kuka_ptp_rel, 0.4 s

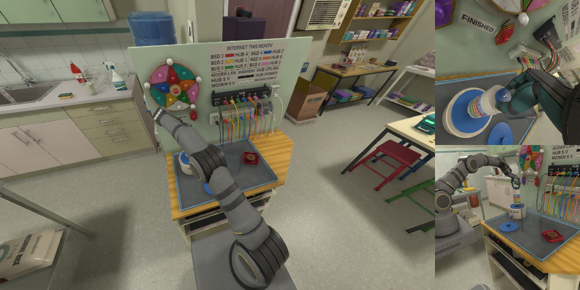R joints -20 51 1 46 -38 78 86, 630 106 255, 1 0 -100, 52 -85 1, 16, tips 13 20 104, 13 59 106, 5 38 53. Torso joints 570. Base. Head -18 44. Camera 18 134 767, 68 -22 -69, -31 -95 0

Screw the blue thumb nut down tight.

PTP_REL {A1 9.76, A2 -16.71, A3 7.50, A4 28.03, A5 -0.61, A6 -31.83, A7 -27.60}
GRIP(19.7)
SET_thumb({thumb_x -1.1, thumb_y -9.6, thumb_z 1.2})
SET_index({index_x -1.4, index_y 11.2, index_z 1.4})
